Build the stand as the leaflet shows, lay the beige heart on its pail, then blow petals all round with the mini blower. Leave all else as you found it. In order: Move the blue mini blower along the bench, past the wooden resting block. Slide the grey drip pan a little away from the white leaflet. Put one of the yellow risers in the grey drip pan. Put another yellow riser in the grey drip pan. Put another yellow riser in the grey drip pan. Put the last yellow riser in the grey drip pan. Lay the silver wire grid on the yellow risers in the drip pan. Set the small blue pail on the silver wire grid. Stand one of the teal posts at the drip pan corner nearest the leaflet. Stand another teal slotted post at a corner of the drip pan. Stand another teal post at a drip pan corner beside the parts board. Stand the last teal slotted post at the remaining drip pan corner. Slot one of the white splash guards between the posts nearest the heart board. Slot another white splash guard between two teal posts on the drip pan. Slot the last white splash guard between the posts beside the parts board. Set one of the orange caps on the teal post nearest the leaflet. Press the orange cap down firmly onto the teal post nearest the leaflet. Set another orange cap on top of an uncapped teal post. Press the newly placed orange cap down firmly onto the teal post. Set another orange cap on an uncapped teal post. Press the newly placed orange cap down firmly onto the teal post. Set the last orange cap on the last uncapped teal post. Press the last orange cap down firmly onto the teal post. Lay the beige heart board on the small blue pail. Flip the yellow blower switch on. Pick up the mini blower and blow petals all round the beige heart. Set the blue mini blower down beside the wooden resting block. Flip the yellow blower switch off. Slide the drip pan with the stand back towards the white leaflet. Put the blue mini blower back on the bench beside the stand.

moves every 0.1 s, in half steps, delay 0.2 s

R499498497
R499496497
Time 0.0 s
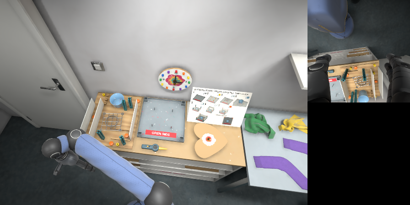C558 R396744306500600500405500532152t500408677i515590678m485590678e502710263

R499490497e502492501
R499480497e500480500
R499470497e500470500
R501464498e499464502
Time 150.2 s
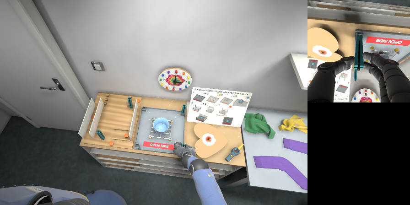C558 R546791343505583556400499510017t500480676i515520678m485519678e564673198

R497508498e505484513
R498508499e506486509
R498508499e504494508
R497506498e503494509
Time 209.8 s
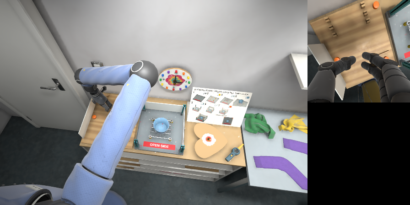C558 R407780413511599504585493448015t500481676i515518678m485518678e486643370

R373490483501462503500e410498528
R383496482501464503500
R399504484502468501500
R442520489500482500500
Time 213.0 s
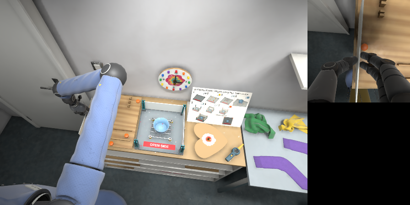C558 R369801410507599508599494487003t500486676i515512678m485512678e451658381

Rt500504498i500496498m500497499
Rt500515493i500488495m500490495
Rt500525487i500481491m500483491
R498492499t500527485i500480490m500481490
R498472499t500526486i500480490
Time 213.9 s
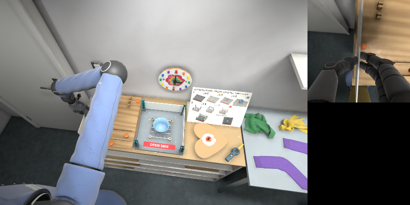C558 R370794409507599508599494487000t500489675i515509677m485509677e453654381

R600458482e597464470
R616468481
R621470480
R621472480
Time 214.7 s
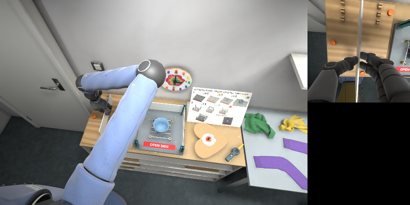C558 R415777402506599509599495487000t500489675i515509677m485509677e494637365

R620472478e597484424
R619472480e592488420
R619472480e587490417
R616472481e580492417
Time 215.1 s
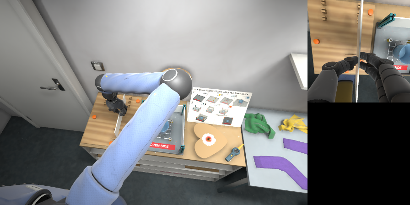C558 R443772398506599508599495487000t500489675i515509677m485509677e517632349

R603476481
R575482486e558518438
R550486491e546534454
R523492494e526526477
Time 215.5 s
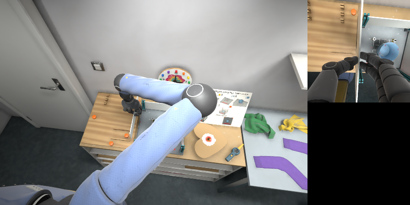C558 R467767395506599508599495487000t500489675i515509677m485509677e535630331

hold
hold
hold
hold
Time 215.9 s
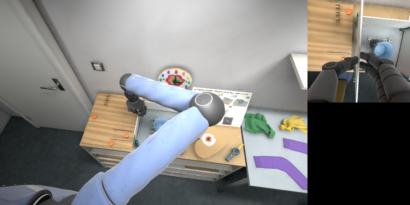C558 R472766394506599508599495487000t500489675i515509677m485509677e541634325

hold
hold
hold
hold
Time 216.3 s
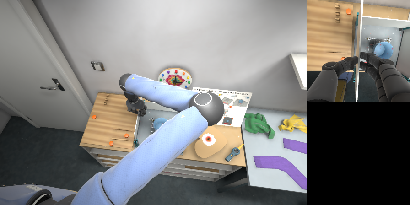C558 R472766394507599508599494487000t500489675i515509677m485509677e541634325

hold
hold
hold
R496496499
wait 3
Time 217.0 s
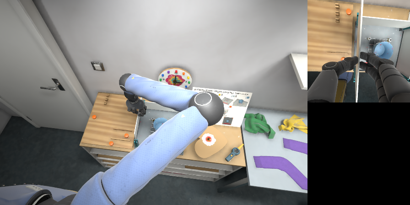C558 R472766394507599508599494487000t500489675i515509677m485509677e541634325

R498502499501502498500
R500508500501502496500
R500510500
R497508501
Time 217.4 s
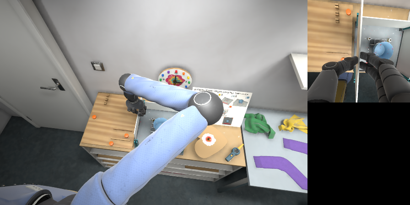C558 R472766394508599508599493486000t500489675i515509677m485509677e540634325

R497504498
hold
hold
hold
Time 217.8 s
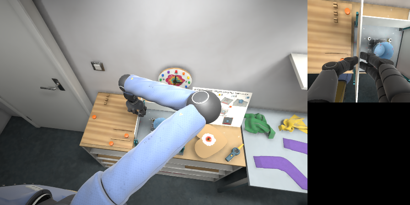C558 R472769394509599508599492486000t500489675i515509677m485509677e539636327

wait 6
R499498497501500498500
hold
hold
R497500498
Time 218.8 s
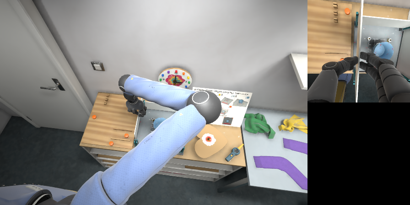C558 R472769394509599508599492486000t500489675i515509677m485509677e539636327

R497504498
R498508499
R498508499
R497506498
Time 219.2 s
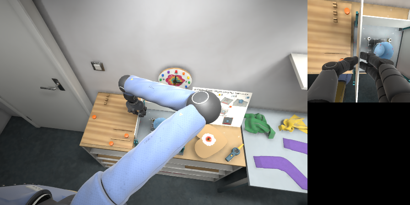C558 R472769394509599509599492486000t500489675i515509677m485509677e539636327

R497504498
hold
hold
hold
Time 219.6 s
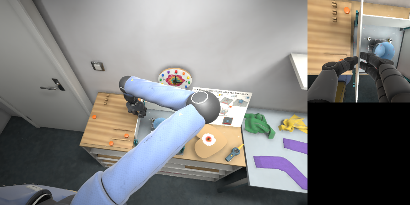C558 R472772395509599509599492486000t500489675i515509677m485509677e539637328

R497516498
R497536498
R497548498e502544508
R498548499e508558503
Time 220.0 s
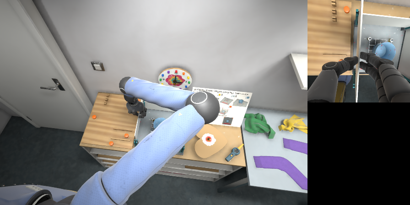C558 R472775394509599508599492486000t500489675i515509677m485509677e539638328

R499550497e509558501
R498548499e500542507
R497546498e496532509
R497542498
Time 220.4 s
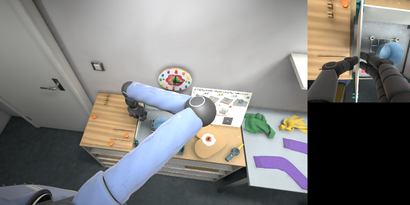C558 R472786395509599508599492486000t500489675i515509677m485509677e540649330

R497532498
R498524496
hold
R498500496
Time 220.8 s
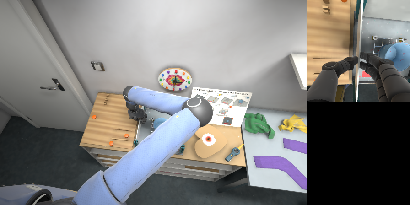C558 R472795395509599508599492486000t500489675i515509677m485509677e538654332

hold
Rt500524487i500479489m500480490
R498496499
hold
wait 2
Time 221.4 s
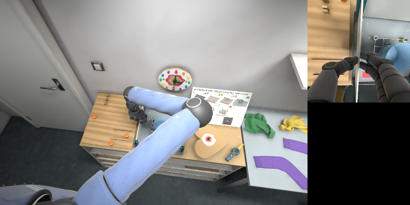C558 R472796395509599509599492486000t500489675i515509677m485509677e538655332

Rt500521489i500482491m500483492
Rt500509496i500492497m500493497
Rt500499500i500501500m500501500
Rt500498500i500502500m500502500
R497498498t500497500i500503500m500503500
Rt500497500i500503500m500503500
Rt500497500i500503500m500503500
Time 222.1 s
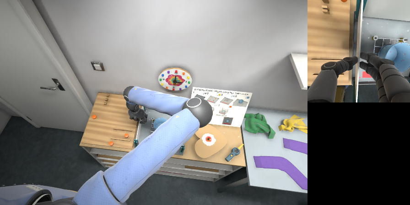C558 R472796395509599509599492486002t500486676i515511678m485511677e538655332

Ri500504500m500503500
Rt500498500m500503500
Ri500503500
Rt500498501m500502501
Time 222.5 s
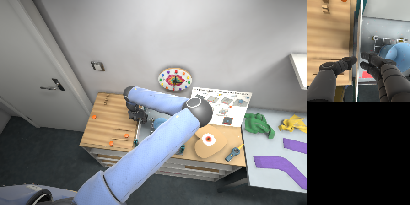C558 R472796395509599509599492486008t500483676i515515678m485514677e538655332

hold
hold
R497474498
R493452493t500496500i500504500m500504500
R477446484499496502500t500489500i500512500m500512500
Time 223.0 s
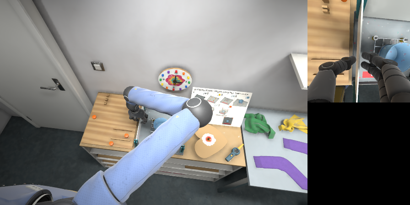C558 R472796395509599508599492486014t500481677i515517678m485517678e538655332

R456454472496492502500t500489500
R431484455493488503500t500493500
R411514443491484506500e470510536
R407540441490482508500
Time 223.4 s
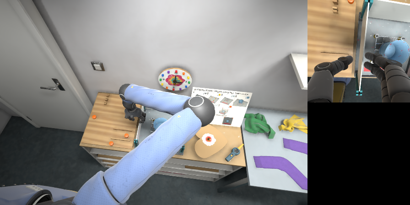C558 R466786390508599508599493490034t500471677i515528678m485528678e539650331

R422552448491484506500
R442572460492488504500
R464580475496492502500
R483570486499496502500
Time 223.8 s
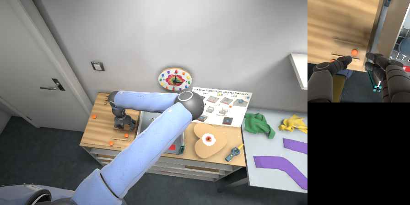C558 R449794379504600502600496502037t500470677i515529678m485529678e532655340

R493548495e499530504
R499522497
R498504499
hold
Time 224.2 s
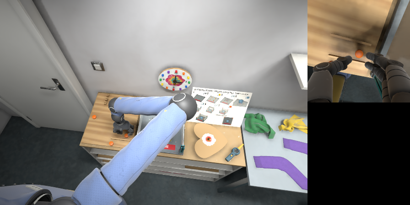C558 R445810376502600500600498506037t500470677i515529678m485529678e527665344

hold
hold
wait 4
R501512498
R501526498499500502500
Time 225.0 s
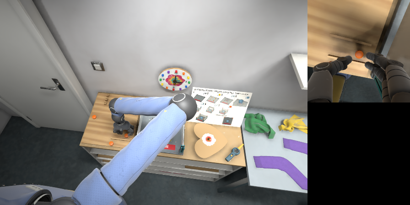C558 R445810376502600500600498506037t500470677i515529678m485529678e527665344

R499534497
R498536499t500505500i500496500m500495500
R498534499m500494500
R497526498t500505500i500496501m500494500
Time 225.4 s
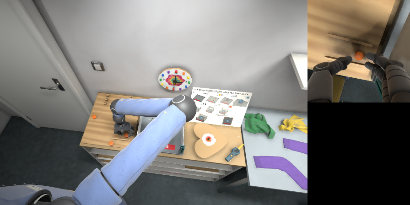C558 R445815376501600500600499506037t500470677i515529678m485529678e527669344

R498512496t500505500i500496501m500494500
Rt500505500i500495500m500494500
Rt500501500i500494500m500499500
R498500499i500494499
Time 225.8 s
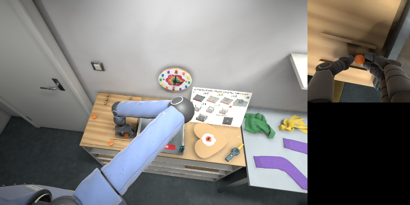C558 R445821376501600500600499506025t500476677i515525679m485523679e526673345

Rt500505498i500497498m500495498
Rt500509497i500496498m500492497
Rt500512496i500494497m500490497
Ri500493498
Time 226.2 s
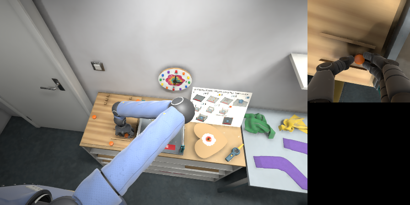C558 R445821376501600500600499506023t500476677i515521678m485522679e527673345

hold
hold
R498472499
R498442499
R498408499
